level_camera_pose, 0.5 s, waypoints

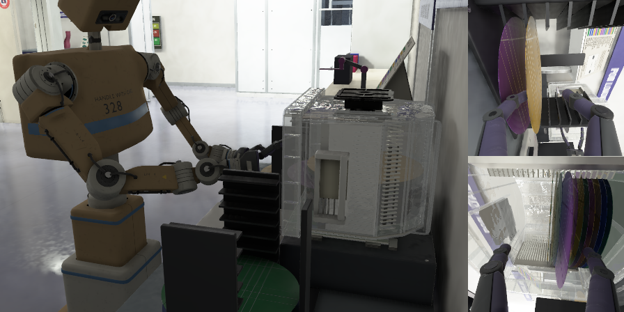R 155 389 1213, 100 -7 4, 7 100 0, 123, tips 0 -68 149, 0 72 148. L 126 547 1723, 86 0 -51, 0 -100 0, 53, tips 0 35 146, 0 -35 146. Base. Camera 1455, -1 29 96, 100 2 0
R539597553600493504507600500123t500500500i500500500 L531637681586500449500400500053t500500500i500500500 B500500500

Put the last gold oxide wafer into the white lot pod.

R539597553600493504507600500126t500493496i500502499 L532637681586500449500400500009t500458501i500513508
